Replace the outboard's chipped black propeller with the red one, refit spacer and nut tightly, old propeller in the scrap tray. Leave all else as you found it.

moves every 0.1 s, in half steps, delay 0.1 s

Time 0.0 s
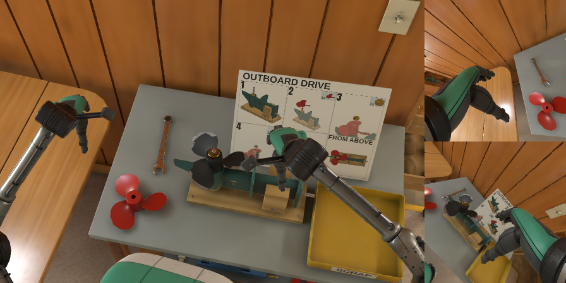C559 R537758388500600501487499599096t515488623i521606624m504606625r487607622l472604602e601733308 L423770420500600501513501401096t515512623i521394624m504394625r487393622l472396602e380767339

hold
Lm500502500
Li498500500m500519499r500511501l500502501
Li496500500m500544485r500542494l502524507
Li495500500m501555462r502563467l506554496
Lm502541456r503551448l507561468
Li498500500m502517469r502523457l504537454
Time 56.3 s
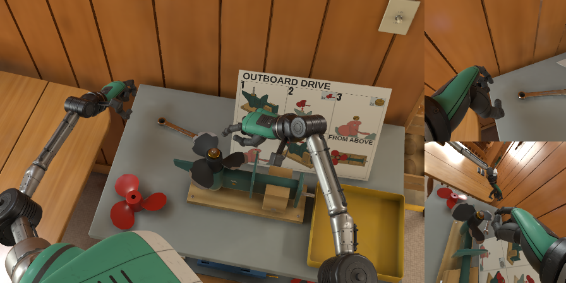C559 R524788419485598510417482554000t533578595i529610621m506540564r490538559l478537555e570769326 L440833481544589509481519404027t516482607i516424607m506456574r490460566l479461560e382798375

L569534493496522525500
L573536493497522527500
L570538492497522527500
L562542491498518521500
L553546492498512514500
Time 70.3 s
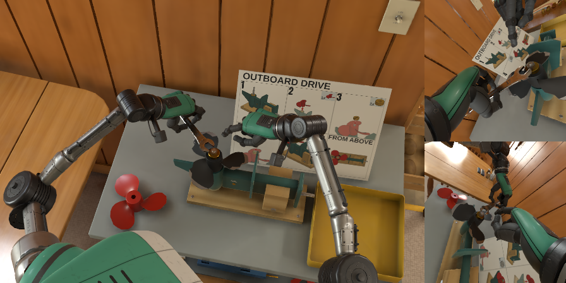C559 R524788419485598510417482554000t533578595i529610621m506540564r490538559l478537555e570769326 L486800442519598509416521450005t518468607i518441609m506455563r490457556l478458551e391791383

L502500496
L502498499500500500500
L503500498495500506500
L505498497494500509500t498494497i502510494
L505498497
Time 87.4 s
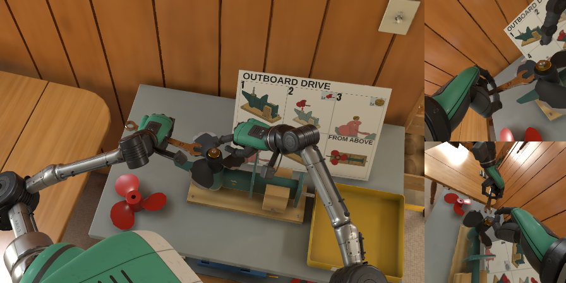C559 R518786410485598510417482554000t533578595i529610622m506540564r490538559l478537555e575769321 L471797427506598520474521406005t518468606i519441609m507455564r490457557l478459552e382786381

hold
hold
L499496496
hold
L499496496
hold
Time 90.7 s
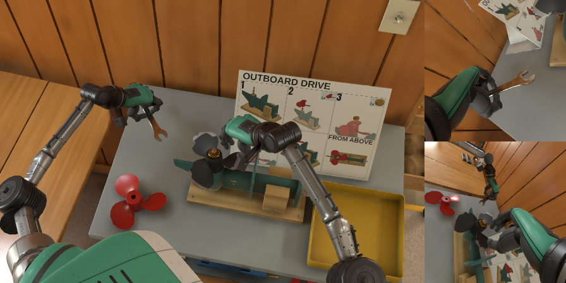C559 R514786415492599507435489575024t515525624i524564626m506564625r490540565l478539560e573765323 L453829468513599507416515448005t518468606i519441609m507455566r490458558l479460553e386793380

R486498512495524493500t500504500 L498590497e511528492
R486500512494526495500t500504500i500499500m500499500r499500501 L499574498e514526492
R488502514495526496500t501517495i499492497m500492497r499500497l500500498 L502562499e514522495
R486502515497524495500t500503499i500499499m500499499r499500500l500500499 L502546499
R488502514497524495500t499496501i500504501m500504501r500500501l500500501e478476518 L502532499
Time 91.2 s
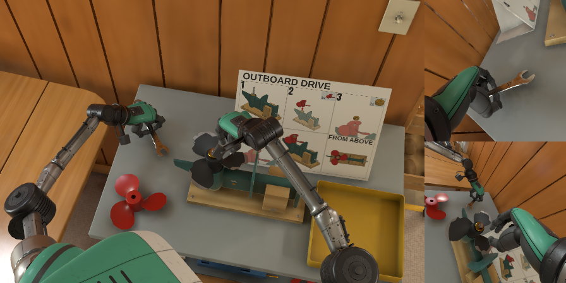C559 R511787419497600503455496589004t516538622i523557624m506557623r490540565l479539559e568759328 L453852468513599508415515449005t518468606i519441609m507455566r490458558l479460553e391800379

R486506515497522495500t499491503l500500501 L499516498
R488508514498516497500
R490512510499508498500 L500500500t500499500i501508495r500500501
R495514503
R500512500 Lt500497499i501509494m500500499r500499499l500499499
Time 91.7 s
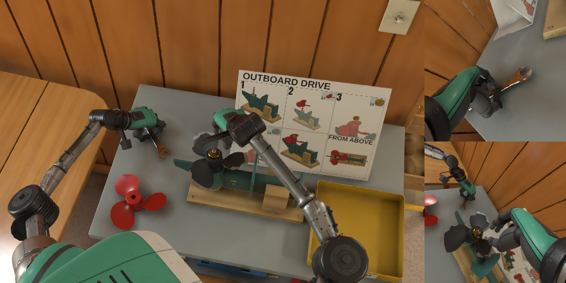C559 R508789422500600500467500595018t515530624i523563625m506563625r490540566l479539560e564757331 L453856468513599508415515449005t518468607i519441609m507455566r490458559l479460553e391801379

R502506499
Lm500500498r499499498l500499498
hold
hold
R500514500 Lt499497499i500506497m500500499r500500499
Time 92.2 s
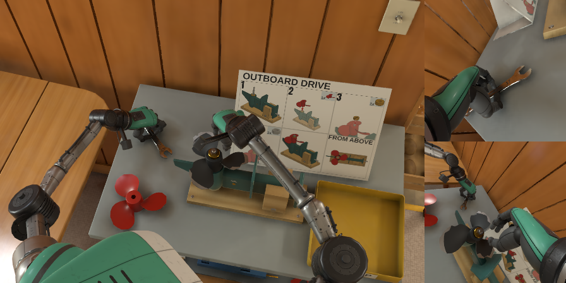C559 R508790422500600500467500595018t515530624i523563625m506563625r490540566l479539560e564758331 L453856468513599508415515449005t519469607i519441608m507455564r490457557l478458551e391801379

R498526501 Lt500499500i500502499m500500501r501500500
R498530501 Lt500501500i500499500m500500501
R497522500 Lt500502500i501499500r500500501l500500501
R500514486 Lt500503500i500498499
R499506471 Lt500503500i500497500
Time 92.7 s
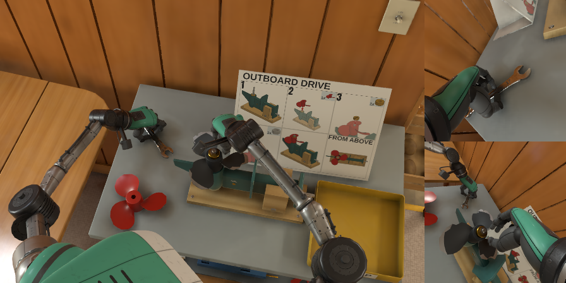C559 R507796422500600500467500595018t515530624i523563625m506563625r490540566l479539560e565760331 L453856468513599508415515449007t519470608i519440609m507455565r490457557l478458552e391801379

R484502470 Lt499505499i499492499m500501504r500501502l501502502
R465500478 Lt499502499m500501507r500502506l500501503
R447500481 Lt499501499m500501507l501503504
R439500479i501494499e482486513 Li499499500m500500505r500500504l500501505
R451498493i500492498e479488515 Lr500500502
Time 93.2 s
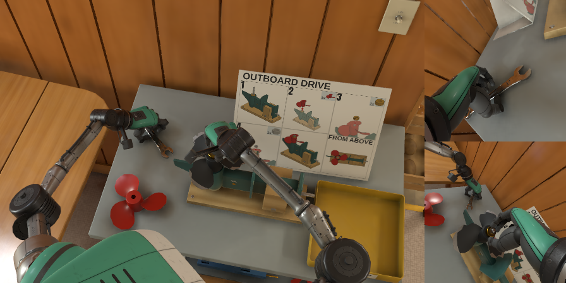C559 R502797417500600501468499595022t515530624i524567626m505567626r490540566l479539560e566760330 L453856469513599508415515449015t518474607i518432608m507457572r490459563l479461556e391801379

R462500509i500498499 Lm500500502r500500502l500500503
R492500527m501496499
R517498535i500501501m500499500
R535500529i500501501 Lr500501501
R545500519
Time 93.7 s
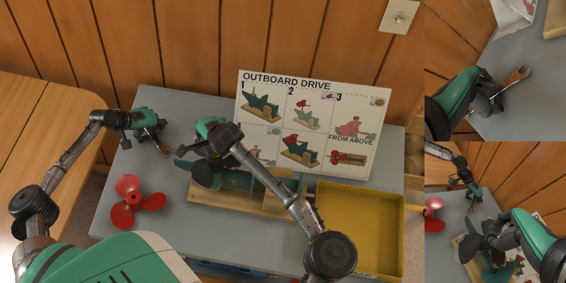C559 R498797422500600500467500594019t517529625i524563625m506563625r490540566l479539560e560759334 L453856468513599508415515449015t518474606i517432608m507457574r490459565l478461559e391801379

R553500509
R553500499t491505499
R537504486t490509498
R510502473t497503499
R481498469t501500500
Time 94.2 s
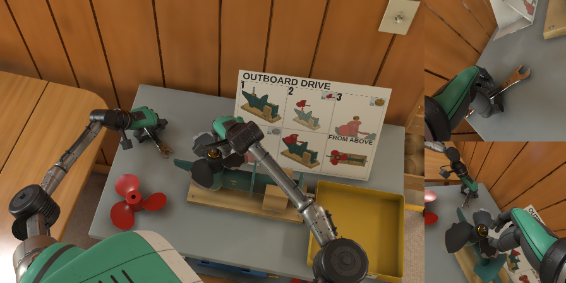C559 R508797421500600500467500595017t514531624i524563626m506563625r490540566l479539560e565761331 L453856468513599508415515449015t518474606i517432608m507457574r490460566l478461560e391801379

R462496473
R448498478i500497499e489488508
R443500481
R452498494i500492498m501498499
R465498510i500498499m501494498
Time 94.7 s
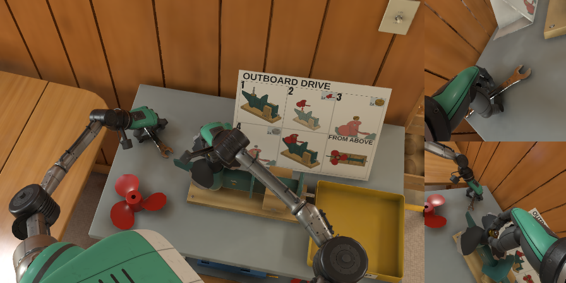C559 R498797417500600501468499595020t515530624i524563625m506568627r490540566l479539560e565759331 L453856468513599508415515449015t518474606i517432608m507457574r490460566l478461560e391801379

R494498526 L499498498
R516500533i500502501
R535502529
R547500521
R553500509t495502500
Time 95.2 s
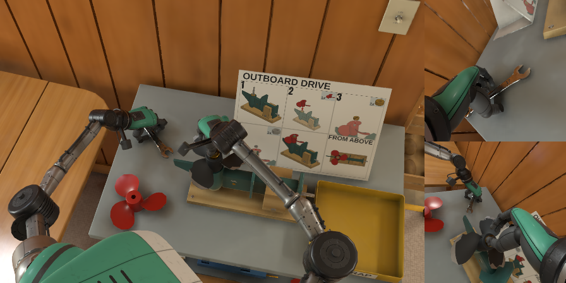C559 R499796422500600500467500594021t522527625i524564626m506563625r490540566l479539560e560760334 L453856468513599508415515449015t518474606i517432608m507457574r490460566l478461560e391801379

R553500499t491505499
R536504485t490509498
R509502471t498503499e523496481
R481498469t501500500e510490490
R461496476
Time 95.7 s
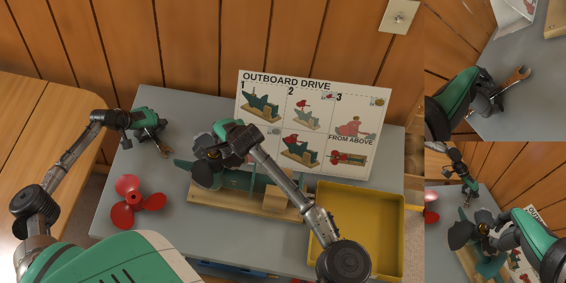C559 R508797419500600501468499595018t513531624i524564626m506563625r490540566l479539560e566761330 L453856468513599508415515449015t518474606i517432608m507457574r490460566l478461560e391801379

R449498480i500498499
R445500480i500493498
R454500493i500493498
R465500510i500498500
R492498527i500500501m500496499
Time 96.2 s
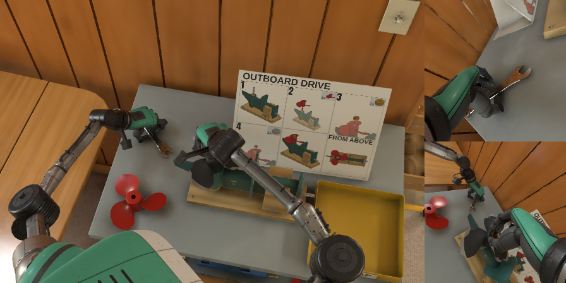C559 R497797417500600500467500595018t515530624i524562625m506564625r490540566l479539560e564759332 L453856468513599508415515449015t518474606i517432608m507457574r490460566l478461560e391801379

R514500534i500501500m500499500
R535500529i500501500m500501500
R545500519m500501500
R555500508
R553500502t491506499e525498483
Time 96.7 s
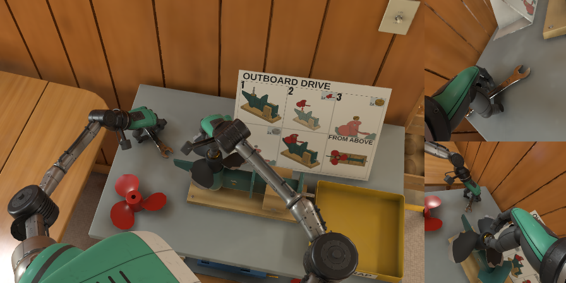C559 R501796422500600500467500594025t523524626i524563625m506563625r490540566l479539560e561760334 L453856468513599508415515449015t518474606i517432608m507457574r490460566l478461560e391801379

R534500500t491509498
R512500499t498503499
Rt501500500
hold
hold
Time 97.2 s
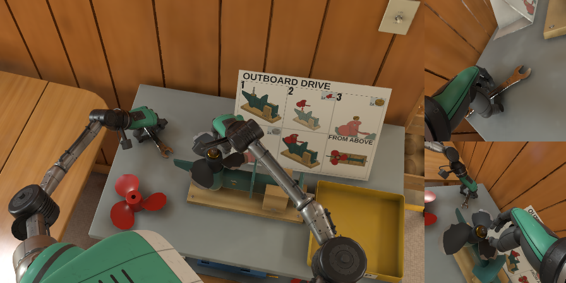C559 R507796423500600500467500595017t514531624i524563625m506563625r490540566l479539560e565760331 L453856468513599508415515449015t518474606i517432608m507457574r490460566l478461560e391801379

hold
R501502502
L503500500
hold
hold
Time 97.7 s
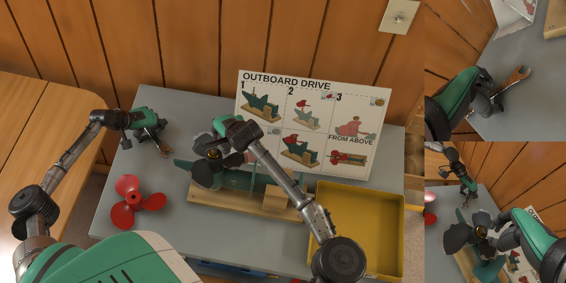C559 R508797423500600500467500595018t515530624i524563625m506563625r490540566l479539560e564760331 L453856468513599508415515449015t518474606i517432608m507457574r490460566l478461560e391801379

R502500499
hold
R501500492
R501498477
R491498470
R472498473 L499498498
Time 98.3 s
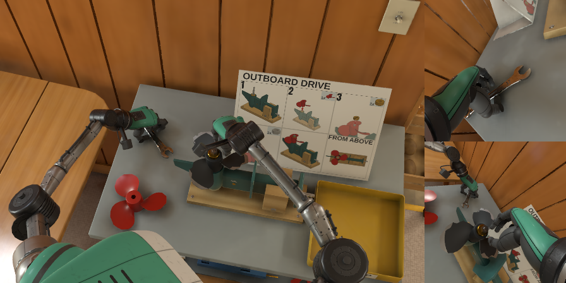C559 R508797420500600501467499595018t515530624i524563625m506563625r490540566l479539560e567760329 L453856468513599508415515449015t518474606i517432608m507457574r490460566l478461560e391801379

R456498479
R443500479
R446500486i500492498
R457500501i500495499
R479500519i500499500m500494499
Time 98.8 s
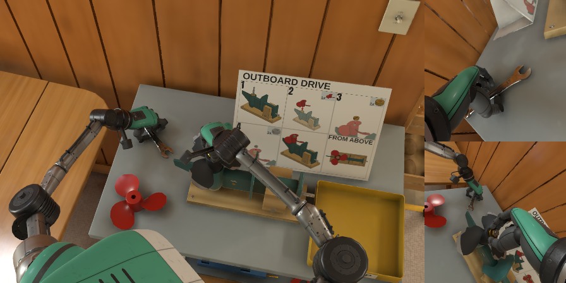C559 R499797417500600501468499595020t515530624i524564625m506568626r490540566l479539560e564760331 L453856468513599508415515449015t518474606i517432608m507457574r490460566l478461560e391801379

R506500533m500498500
R526500533i500501500m499500500
R542500525m500501500e505498497
R551498513
R557500504t493504499
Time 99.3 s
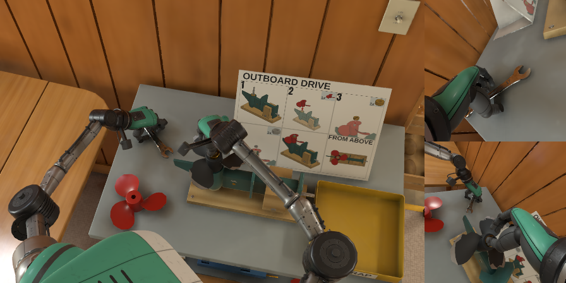C559 R499797422500600500467500594021t521527625i524563625m506563625r490540566l479539560e561760334 L453856468513599508415515449015t518474606i517432608m507457574r490460566l478461560e391801379

R547500494
R523502477t495506499
R495498469t499501500
R470498472t501500500
R456496479
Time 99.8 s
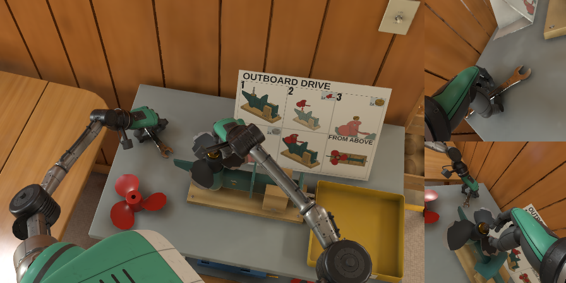C559 R508797419500600501467499595017t514531624i524563625m506563625r490540566l479539560e567761329 L454856468513599508415515449015t518474606i517432608m507457574r490460566l478461560e391801379

R443500479
R446500486i500492499
R457500501
R479500519i500499500m500494498e475494517
R505500531i500501500m500498499
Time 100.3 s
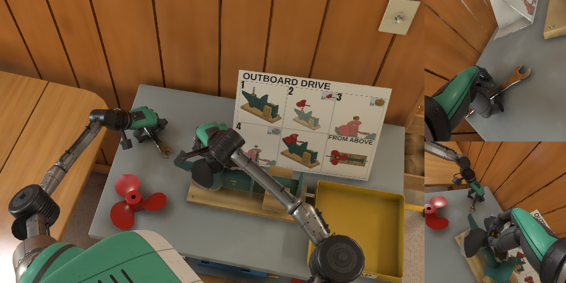C559 R497797417500600501467500595018t515531624i524563625m506565626r490540566l479539560e563760332 L453856468513599508415515449015t518474606i517432608m507457574r490460566l478461560e391801379

R526500533
R543500526m500501500
R552498515
R557500504t492503500
R547500494t490507499
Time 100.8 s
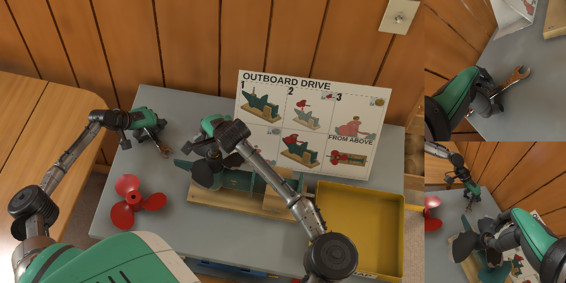C559 R501796423500600500467500594024t525524625i524563626m506563625r490540566l479539560e562760333 L453856468513599508415515449015t518474606i517432608m507457574r490460566l478461560e391801379

R523502477t494506499
R495498469t499501499
R470498472t501500500
R456498479e490488507
R443500479i500496499
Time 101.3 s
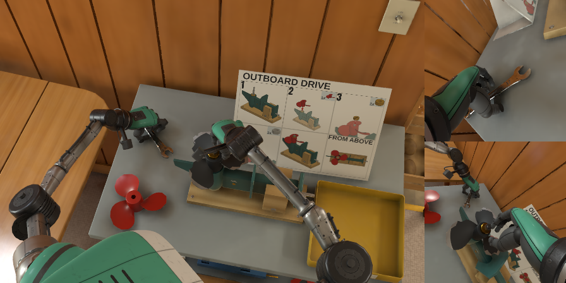C559 R507796419500600501468499595019t514531624i523567626m506564625r490540566l479539560e567761329 L453856468513599508415515449015t518474606i517432608m507457574r490460566l478461560e391801379

R449498487i500492498
R458500503i500495499m500495499
R481498521i500499500m500494499
R503500532m500498500
R526500533i500501500
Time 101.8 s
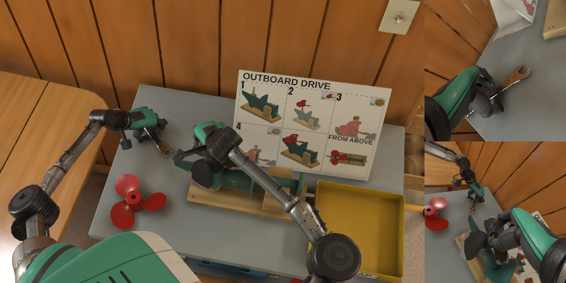C559 R496796418500600500467500594017t515530625i524562625m506563625r490540566l479539560e561759333 L453856468513599508415515449015t518474606i517432608m507457574r490460566l478461560e391801379

R542500525i500501500m500501500
R551498513
R557500504t492504499
R549502493t490507498
R526502477t494506498
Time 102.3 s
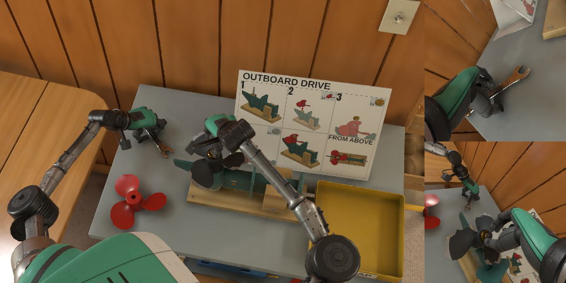C559 R505796423500600501467500595022t518526626i524563625m506563625r490540566l479539560e563761332 L453855468513599508415515449015t518474606i517432608m507457574r490460566l478461560e391801379

R495498469t499501499e519492485
R469496473t501499500e504486495
R466498482e493492505
R472500488
Ri500492499
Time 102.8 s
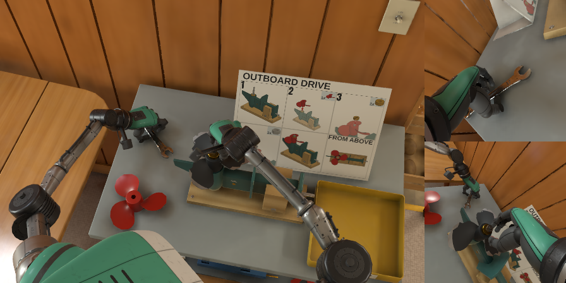C559 R505796418500600501468499595021t515530624i524570626m506564625r490540566l479539560e566759329 L453856468513599508415515449015t518474606i517432608m507457574r490460566l478461560e391801379

Ri499492498
Ri499491499
Ri499491498m500498500
Ri499490498
Ri498490497m501497499
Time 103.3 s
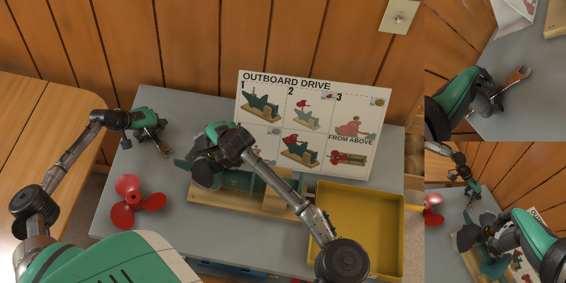C559 R503796418500600501467499595021t515530624i525567627m506565626r490540566l479539560e566760330 L453856468513599508415515449015t518474606i517432608m507457574r490460566l478461560e391801379

Ri498489497 L500496497
hold
Ri498489497m500496499
Ri498488496
R497500492
R481500487i498487496m500496499
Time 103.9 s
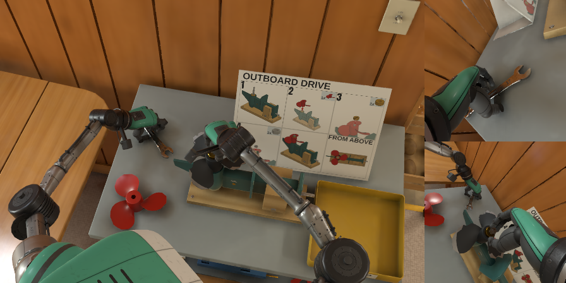C559 R503796418500600501467499595020t515530624i525566626m507565626r490540566l479539560e566760330 L453856468513599508415515449015t518474606i517432608m507457574r490460566l478461560e391801379

R466500482i497488496
R461498493m500494498
R468498510i500502501m499491497
R492498527i501508503m499494497
R514500534i502509503m500501500
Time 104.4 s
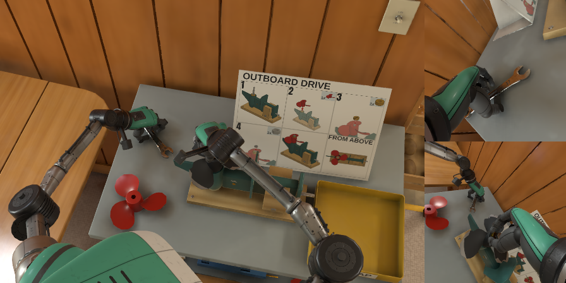C559 R496796417500600500467500595013t515530624i522554622m506561625r490540566l479539560e562759333 L453855468513599508415515449015t518474606i517432608m507457574r490460566l478461560e391801379

R535502529m500503501
R545500519m500504502
R555500508t495503500m500502501
R556500500
R537502486t491510499e528496478
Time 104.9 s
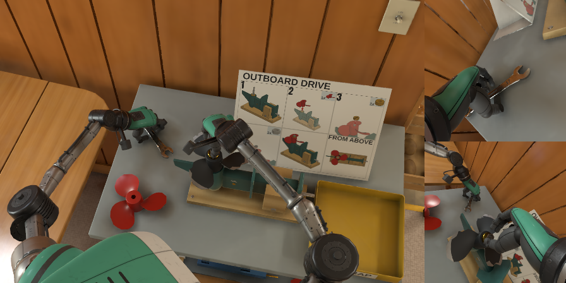C559 R503796423500600500467500595025t521523625i524563625m506563625r490540566l479539560e562761333 L453855468513599508415515449015t518474606i517432608m507457574r490460566l478461560e391801379

R509502471t498503499
R481498469
R461496476t502499500
R449498480
R442500480i500494499
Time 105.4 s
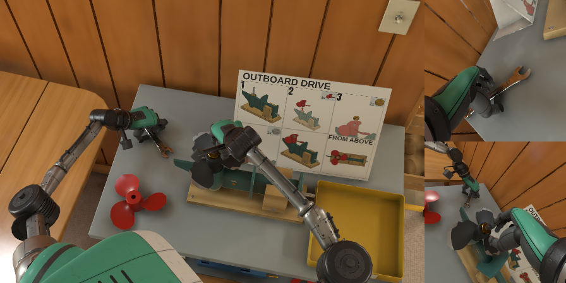C559 R506796418500600501468499595020t514531624i523569626m506563625r490540566l479539560e566760329 L453856468513599508415515449015t518474606i517432608m507457574r490460566l478461560e391801379

R454498493i499493498
R465498510i500498499m501494498
R492498527m500497499 L499498498
R514502534i500501501m500499500
R536502531i500501501
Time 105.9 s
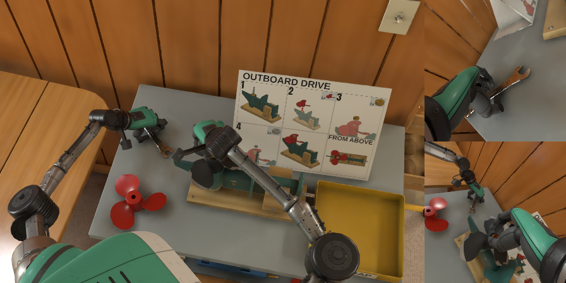C559 R496796420500600500467500595017t515531624i524562625m506563625r490540566l479539560e560760334 L453856468513599508415515449015t518474606i517432608m507457574r490460566l478461560e391801379

R547500521m500501500
R555498508t495501500e521498485
R555500498t491503500
R538500485t490508498
R509502471t497503499
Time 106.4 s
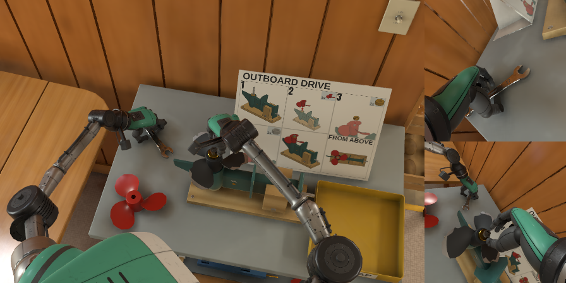C559 R507796422500600501467499595019t516529625i524563626m506564625r490540566l479539560e565760330 L453856468513599508415515449015t518474606i517432608m507457574r490460566l478461560e391801379

R481498469t500501500
R461496476t501499500
R450498481
R449500482i500493498
R458500495i499495498m500497499
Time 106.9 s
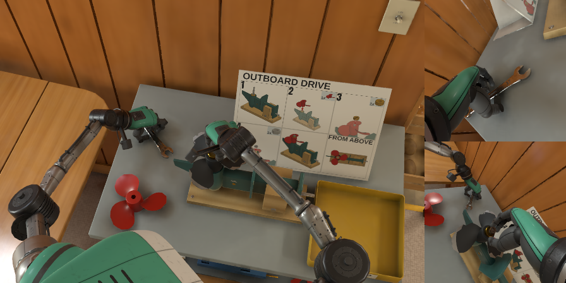C559 R502796418500600501468499595021t515530624i524567626m506566626r490540566l479539560e565760330 L453856468513599508415515449015t518474606i517432608m507457574r490460566l478461560e391801379

R472500512i500499499m500494498
R495500528i500501500
R513500532i500501501m500499500
R532500529e498498501
R545498519
